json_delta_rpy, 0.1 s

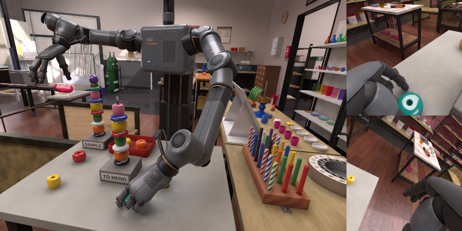R 552 -250 308, 0 0 -100, 100 0 0, 96, tips 17 -13 122, 29 106 123, 6 107 125, -18 107 121. L 673 216 14, -14 -48 -87, -98 19 6, 36, tips 17 -10 123, 27 -81 125, 6 -44 75, -13 -40 66. Camera 1006 491 401, -86 -40 -31, -43 90 3

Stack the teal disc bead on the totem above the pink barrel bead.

{"left": {"grip": 0.32, "thumb": {"thumb_x": 0.3, "thumb_y": -4.5, "thumb_z": 0.0}, "index": {"index_x": -0.2, "index_y": 5.2, "index_z": 0.0}}}
